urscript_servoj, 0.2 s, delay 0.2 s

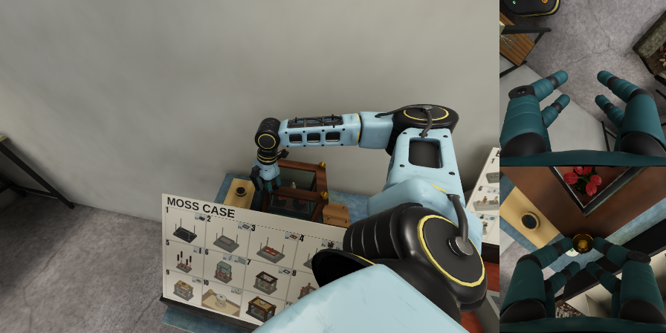R joints 108 79 -121 116 87 -76 -144, 404 -347 201, 0 0 -100, -100 0 0, 21, tips 19 -19 130, 19 19 131, -19 12 130, -19 -12 130. L joints 125 76 -124 103 -82 88 109, 444 393 297, 1 0 -100, 10 100 0, 36, tips 19 26 131, 19 -26 131, -19 -26 131, -19 26 131. Torso joints 796. Base. Head -39 44. Camera 117 -51 700, 56 -45 -70, -62 -78 0
servoj([1.8838, 1.3761, -2.1094, 2.0249, 1.5219, -1.3334, -2.5081]) # right
rq_move(206) # right
set_thumb([0.019, -0.019, 0.130]) # right
set_index([0.019, 0.019, 0.131]) # right
set_middle([-0.019, 0.012, 0.130]) # right
set_ring([-0.019, -0.012, 0.130]) # right
servoj([2.1894, 1.3213, -2.1708, 1.8035, -1.4324, 1.5347, 1.9086]) # left
rq_move(174) # left
set_thumb([0.019, 0.026, 0.131]) # left
set_index([0.019, -0.026, 0.131]) # left
set_middle([-0.019, -0.026, 0.131]) # left
set_ring([-0.019, 0.026, 0.131]) # left
set_torso([0.796])
set_base([0.000, 0.000, 0.0000])
set_head([-0.6746, 0.7690])

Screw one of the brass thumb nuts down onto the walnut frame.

servoj([1.9105, 1.3302, -2.1404, 1.9393, 1.5585, -1.3175, -1.4979]) # right
rq_move(246) # right
set_thumb([0.019, 0.002, 0.121]) # right
set_index([0.019, -0.013, 0.114]) # right
set_middle([-0.019, -0.015, 0.114]) # right
set_ring([-0.019, 0.017, 0.113]) # right
servoj([2.1766, 1.3249, -2.1528, 1.8041, -1.4354, 1.5408, 1.9092]) # left
set_ring([-0.019, 0.025, 0.131]) # left
set_base([0.000, 0.000, 0.0002])
